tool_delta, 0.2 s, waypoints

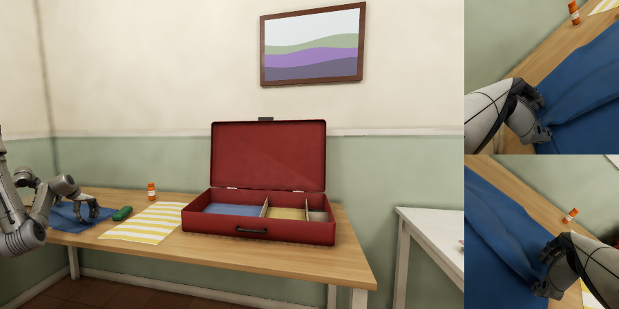R -744 472 1189, 0 100 0, 34 0 94, 45, tips 14 20 134, 25 81 135, 6 81 135, -12 82 131. L -1065 472 1394, 0 100 -1, -48 -1 -88, 45, tips 14 -20 134, 25 -81 136, 6 -81 135, -11 -82 132. Base. Camera 509, 0 14 99, 100 2 0

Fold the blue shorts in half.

R500499500500500500499t500500500i500500500m500500500r500500500 L500501500500500500499t500500500i500499500m500500500r500500500 B500500500
